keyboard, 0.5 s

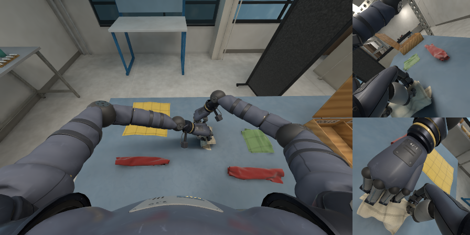R 163 627 397, 30 95 1, -95 30 -2, 0, tips 17 43 122, 22 57 125, 4 57 124, -13 53 122, -28 55 109. L 168 626 293, 31 95 0, -95 31 -3, 0, tips 16 -43 122, 21 -58 125, 4 -58 124, -13 -54 122, -27 -56 110. Base. Head 0 54. Camera 714, 0 81 58, 100 0 0

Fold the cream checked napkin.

R> a40 f31 s1 l7 L> a41 f31 s1 l7 x1
